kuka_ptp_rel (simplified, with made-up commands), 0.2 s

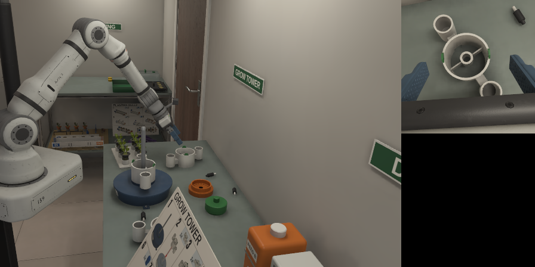R joints -66 40 102 -72 24 -76, 404 554 935, 54 26 -80, 44 -90 0, 107. Torso joints 527. Base. Camera 899 -809 1509, -26 90 -36, 95 30 6

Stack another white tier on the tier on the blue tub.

PTP_REL {A1 0.35, A2 2.98, A3 -1.59, A4 -3.38, A5 -0.74, A6 3.13}
GRIP(107.2)
